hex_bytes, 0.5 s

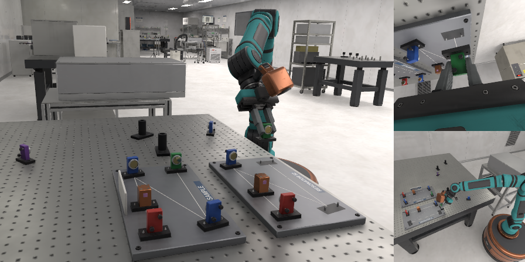R 201 248 947, 24 74 -63, 94 -1 35, 25. Base. Camera 354, 1 26 96, 100 -3 0

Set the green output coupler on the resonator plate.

87D7FA8F281F7F783BFFF800800800
